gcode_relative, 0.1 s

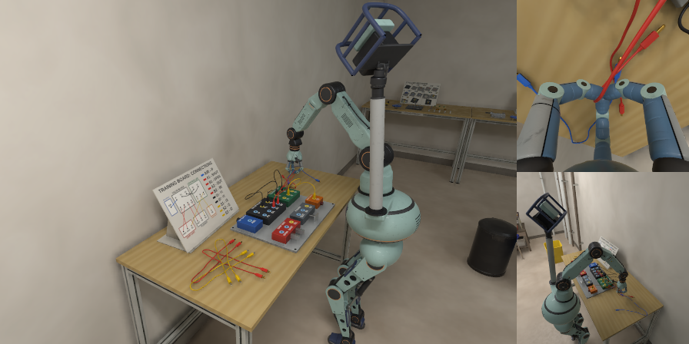R 466 -147 892, 0 -1 -100, 99 12 0, 0, tips 0 -6 132, 6 3 133, -6 3 132. Base. Camera -303 1486 1661, 49 -78 -39, -85 -53 0

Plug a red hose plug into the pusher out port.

G91 G1 X0.3 Y-2.0 Z-7.0
